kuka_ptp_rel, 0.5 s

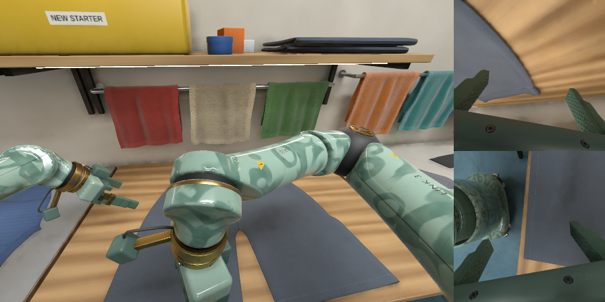R joints 110 25 -82 129 -117 103 -25, 384 -26 113, -2 18 -98, 99 11 0, 110. L joints 103 32 -84 72 121 -67 -11, 711 106 86, 27 -55 -79, 90 44 0, 110. Torso joints 148. Base. Head -21 30. Camera 244 -33 452, 81 -31 -50, -36 -93 0

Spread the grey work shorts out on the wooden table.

R: PTP_REL {A1 0.00, A2 0.12, A3 0.06, A4 0.19, A5 0.00, A6 0.00, A7 0.07}
L: PTP_REL {A1 0.08, A2 0.03, A3 -0.06, A4 0.21, A5 -0.11, A6 0.04, A7 0.20}
SET_base({forward 44.9, left 61.5, turn_left -9.56})
